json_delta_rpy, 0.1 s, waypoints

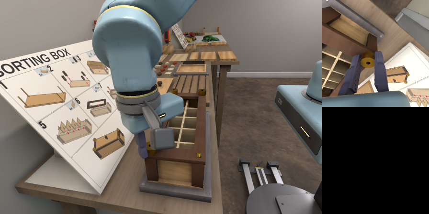R 540 339 84, 0 1 -100, 66 75 0, 24. Base. Camera 443 574 297, 23 -86 -46, -97 -22 -7

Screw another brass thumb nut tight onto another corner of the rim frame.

{"arm": {"position": {"x": 3.9, "y": -6.0, "z": 1.0}, "rotation": {"roll": -0.1, "pitch": 0.6, "yaw": -28.3}, "grip": 0.00}, "base": {"forward": 0.0, "left": -0.4, "turn_left": 0.0}}
